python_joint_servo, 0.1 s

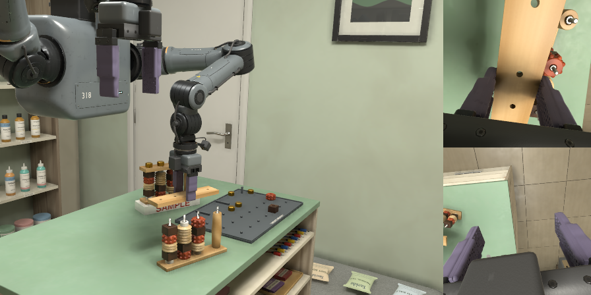R joints -30 147 25 79 -81 49 111, 511 -428 515, 0 0 -100, 0 -100 0, 94. L joints 97 16 -113 120 -69 -4 78, 333 52 178, 0 1 -100, 91 -41 0, 52. Torso joints 659. Base. Camera 926 -976 563, -41 89 -20, 90 43 4
right.servo_j([-0.522, 2.559, 0.441, 1.372, -1.418, 0.860, 1.932])
right.gripper.move(0.094)
left.servo_j([1.694, 0.278, -1.970, 2.101, -1.201, -0.074, 1.360])
left.gripper.move(0.052)
torso.move(0.659)
base.move(0.000, 0.000, 0.000)

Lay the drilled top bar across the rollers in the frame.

right.servo_j([-0.523, 2.556, 0.442, 1.374, -1.416, 0.858, 1.934])
left.servo_j([1.684, 0.239, -1.973, 1.979, -1.183, -0.048, 1.291])
left.gripper.move(0.042)
torso.move(0.660)
